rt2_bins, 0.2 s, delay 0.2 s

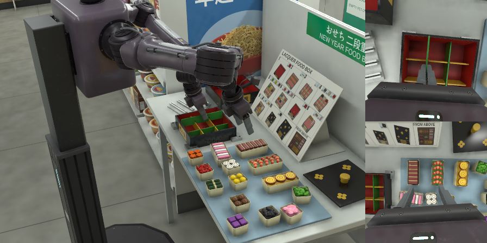R 429 -286 175, 32 -3 -95, -8 -100 0, 63. L 453 30 58, 30 -5 -95, -18 -98 0, 2. Base. Camera -360 -1399 980, 39 78 -50, 88 -48 -6

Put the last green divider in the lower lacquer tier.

0 128 128 128 128 128 128 109 128 127 126 128 128 128 255 128 128 128
